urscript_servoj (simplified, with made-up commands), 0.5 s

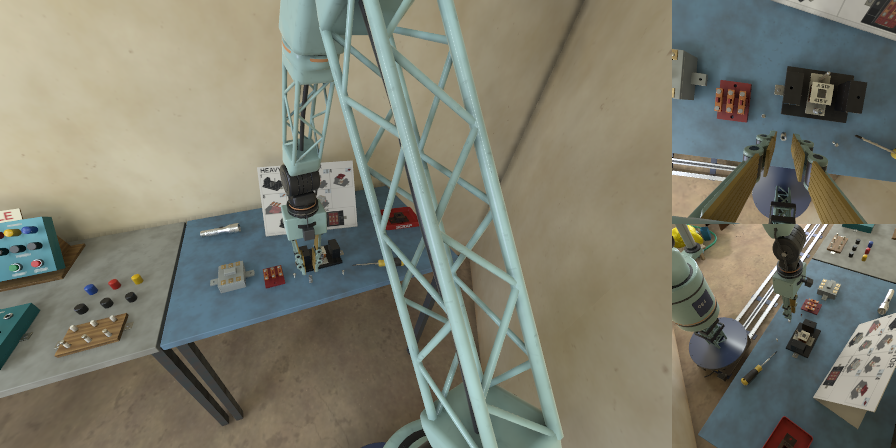R joints -6 33 124 -1 24 8, 645 66 84, 0 -1 -100, -2 -100 1, 30. Torso joints 143. Base. Head -20 38. Camera 61 180 725, 74 -27 -61, -34 -94 0
servoj([-0.1093, 0.5685, 2.1572, -0.0138, 0.4164, 0.1439])
rq_move(211)
set_torso([0.143])
set_base([0.000, 0.000, 0.0000])
set_head([-0.3509, 0.6619])

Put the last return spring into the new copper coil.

servoj([-0.1057, 0.5863, 2.1624, 0.0030, 0.3923, 0.1251])
set_base([0.000, 0.000, 0.0001])
